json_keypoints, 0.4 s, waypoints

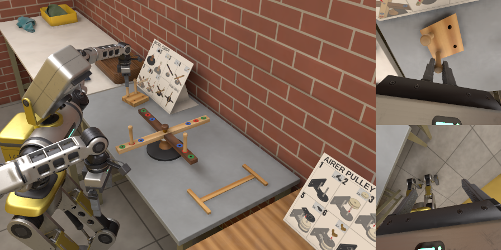R 322 -297 285, 0 0 -100, 0 -100 0, 110. L 131 751 110, 0 0 -100, 28 -96 -1, 19. Base. Camera 645 -1078 1093, -8 83 -56, 100 10 1
{"right": {"points": [321.6, -296.6, 404.7, 321.6, -231.6, 284.7, 321.7, -361.6, 284.7]}, "left": {"points": [131.8, 750.1, 229.5, 137.0, 732.0, 109.4, 126.0, 769.3, 109.6]}, "base": [0.0, 0.0, 0.000]}

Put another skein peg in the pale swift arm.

{"right": {"points": [321.5, -296.9, 404.6, 321.5, -231.9, 284.6, 321.6, -361.9, 284.6]}, "left": {"points": [175.3, 727.6, 281.6, 179.2, 713.7, 161.5, 170.8, 742.4, 161.7]}, "base": [0.0, -0.1, 0.000]}
